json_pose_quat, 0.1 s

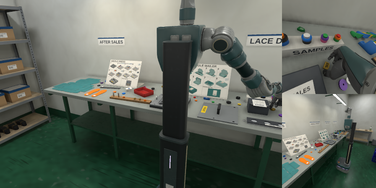R 589 -522 28, 17 20 -96, 76 -65 0, 24, tips 15 20 124, 15 74 126, 6 43 74, -10 40 66, -21 39 59. Base. Camera -860 -246 603, 81 46 -35, 48 -88 -4
{"arm": {"position": [0.589, -0.522, 0.028], "rotation": [0.057, -0.900, -0.415, -0.120], "gripper": 0.024, "thumb": [0.015, 0.020, 0.124], "index": [0.015, 0.074, 0.126], "middle": [0.006, 0.043, 0.074], "ring": [-0.010, 0.040, 0.066], "little": [-0.021, 0.039, 0.059]}, "base": [0.000, 0.000, 0.000]}

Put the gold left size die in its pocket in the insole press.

{"arm": {"position": [0.589, -0.522, 0.019], "rotation": [0.056, -0.900, -0.415, -0.121], "gripper": 0.017, "thumb": [0.015, 0.025, 0.124], "index": [0.015, 0.068, 0.126]}}
